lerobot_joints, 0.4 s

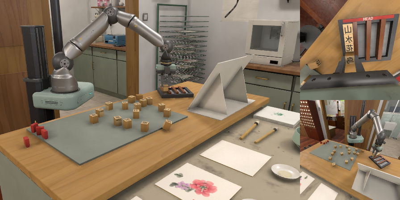R joints -39 44 -32 87 26 57 69, 593 181 73, 0 0 -100, 94 35 0, 27. Torso joints 511. Base. Camera 835 -1341 468, -21 93 -30, 98 22 1
{"j1.pos": -39.4, "j2.pos": 43.6, "j3.pos": -32.3, "j4.pos": 87.2, "j5.pos": 26.2, "j6.pos": 57.0, "j7.pos": 69.0, "grip.pos": 24, "t1.pos": 510.7, "forward.pos": 0.0, "left.pos": 0.0, "turn_left.pos": 0.0}

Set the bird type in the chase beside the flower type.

{"j1.pos": -39.3, "j2.pos": 44.5, "j3.pos": -31.9, "j4.pos": 87.0, "j5.pos": 26.5, "j6.pos": 56.3, "j7.pos": 69.1, "grip.pos": 0, "t1.pos": 510.7, "forward.pos": 0.0, "left.pos": 0.0, "turn_left.pos": 0.0}
